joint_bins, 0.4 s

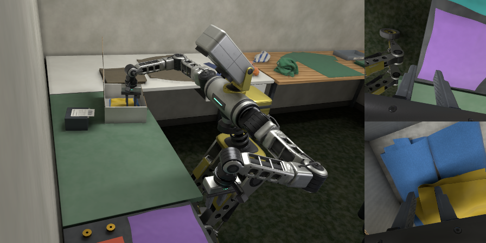R joints 68 86 -76 93 -92 84 -70, 367 -508 55, -3 0 -100, 97 -24 -3, 33. L joints 134 94 -120 109 -78 101 -72, 329 423 164, 0 -17 -99, 100 -1 0, 31. Torso joints 356. Base. Camera 790 1038 895, -38 -78 -50, -92 38 11

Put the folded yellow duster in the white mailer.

123 130 125 130 129 119 117 76 128 128 128 128 128 128 128 71 128 128 128 128
